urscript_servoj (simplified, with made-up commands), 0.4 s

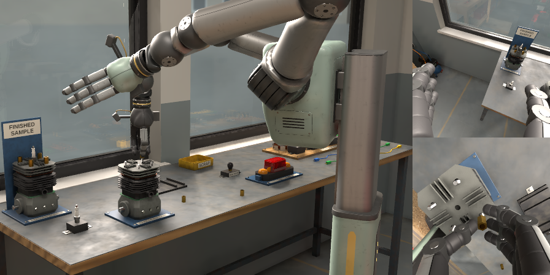R joints 110 9 -119 79 -68 23 -148, 602 -62 213, 1 0 -100, 61 -79 0, 10, tips 0 -13 144, 23 12 146, 0 15 147, -23 11 146. L joints 42 139 -42 142 -12 0 -146, 471 421 470, 86 -7 -50, -8 -100 0, 126, tips 0 76 145, 23 -74 147, 0 -74 147, -23 -74 147. Torso joints 767. Base. Camera -253 1536 661, 36 -91 -22, -93 -37 1
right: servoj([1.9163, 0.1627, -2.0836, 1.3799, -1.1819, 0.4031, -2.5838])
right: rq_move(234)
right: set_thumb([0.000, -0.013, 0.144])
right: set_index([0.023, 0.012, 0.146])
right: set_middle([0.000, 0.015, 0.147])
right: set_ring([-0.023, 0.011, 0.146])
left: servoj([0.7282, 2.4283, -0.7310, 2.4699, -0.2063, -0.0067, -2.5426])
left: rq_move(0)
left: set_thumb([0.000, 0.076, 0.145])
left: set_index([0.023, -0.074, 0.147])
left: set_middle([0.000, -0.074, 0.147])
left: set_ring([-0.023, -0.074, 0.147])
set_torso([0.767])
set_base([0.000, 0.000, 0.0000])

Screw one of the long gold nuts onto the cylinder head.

right: servoj([1.8801, 0.1714, -2.0396, 1.3642, -1.2225, 0.3680, -2.3429])
right: rq_move(255)
right: set_thumb([0.000, -0.011, 0.144])
right: set_index([0.023, 0.011, 0.146])
right: set_middle([0.000, 0.012, 0.146])
set_base([0.000, 0.000, -0.0002])
